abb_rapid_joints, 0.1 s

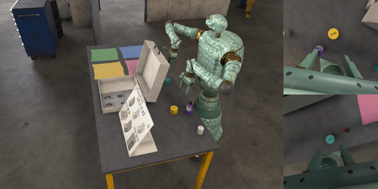R joints 109 50 -102 137 -127 100 -119, 369 -182 211, 17 -2 -98, -8 -100 0, 49. L joints 90 55 -80 129 120 -116 122, 402 219 214, 14 2 -99, 18 -98 1, 70. Torso joints 332. Base. Camera 1054 1378 1160, -21 -76 -61, -97 25 1
T_ROB_R: MoveAbsJ [109.2,49.9,-102.0,137.0,-127.4,99.8,-118.6], vmax, fine, tool0;
T_ROB_R: g_MoveTo 48.6;
T_ROB_L: MoveAbsJ [89.9,55.4,-79.8,129.5,120.4,-116.1,122.1], vmax, fine, tool0;
T_ROB_L: g_MoveTo 70.4;
Set_torso [332.2];
Set_base [0.0,0.0,0.0];

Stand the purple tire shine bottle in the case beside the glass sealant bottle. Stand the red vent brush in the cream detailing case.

T_ROB_R: MoveAbsJ [109.1,50.6,-102.5,137.3,-128.1,99.2,-119.6], vmax, fine, tool0;
T_ROB_L: MoveAbsJ [89.4,55.8,-79.8,129.9,119.8,-115.9,122.0], vmax, fine, tool0;
